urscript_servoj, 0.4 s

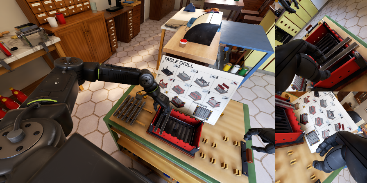R joints 109 86 -121 130 73 -37 14, 434 -261 214, 9 6 -99, 81 58 11, 18, tips 13 24 104, 20 55 106, 6 55 106, -8 34 55, -18 33 49. L joints 75 49 -92 108 100 -48 -39, 439 86 143, -1 -2 -100, -1 100 -2, 22, tips 13 -20 105, 20 -55 105, 5 -55 106, -8 -35 49, -18 -34 44. Torso joints 734. Base. Head 29 49. Camera 121 37 641, 57 33 -75, 49 -87 0
servoj([1.9028, 1.5024, -2.1127, 2.2645, 1.2821, -0.6521, 0.2404]) # right
rq_move(199) # right
set_thumb([0.013, 0.024, 0.104]) # right
set_index([0.020, 0.055, 0.106]) # right
set_middle([0.006, 0.055, 0.106]) # right
set_ring([-0.008, 0.034, 0.055]) # right
set_little([-0.018, 0.033, 0.049]) # right
servoj([1.3107, 0.8549, -1.6130, 1.8912, 1.7473, -0.8438, -0.6861]) # left
rq_move(185) # left
set_thumb([0.013, -0.020, 0.105]) # left
set_index([0.020, -0.055, 0.105]) # left
set_middle([0.005, -0.055, 0.106]) # left
set_ring([-0.008, -0.035, 0.049]) # left
set_little([-0.018, -0.034, 0.044]) # left
set_torso([0.734])
set_base([0.000, 0.000, 0.0000])
set_head([0.5146, 0.8501])

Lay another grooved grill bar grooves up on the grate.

servoj([1.9037, 1.5013, -2.1120, 2.2637, 1.2836, -0.6538, 0.2402]) # right
set_middle([0.006, 0.054, 0.105]) # right
set_ring([-0.008, 0.034, 0.054]) # right
set_little([-0.018, 0.034, 0.048]) # right
servoj([1.2350, 1.0694, -1.6039, 1.8386, 1.8906, -0.8863, -1.0403]) # left
rq_move(192) # left
set_thumb([0.013, -0.023, 0.105]) # left
set_middle([0.005, -0.056, 0.106]) # left
set_ring([-0.008, -0.034, 0.053]) # left
set_little([-0.018, -0.033, 0.048]) # left
set_base([0.000, 0.000, -0.0004])
